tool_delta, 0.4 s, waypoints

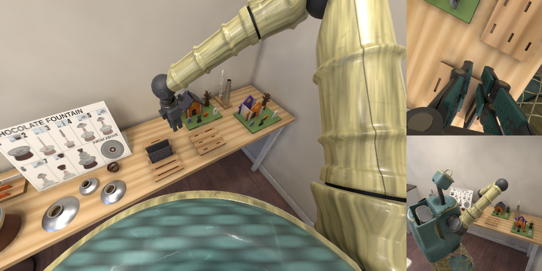R -134 526 487, 3 99 12, 63 8 -78, 17. Base. Head -1 51. Camera 696, 0 78 63, 100 0 0

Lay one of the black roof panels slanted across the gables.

R385486515491490518500 B500500500
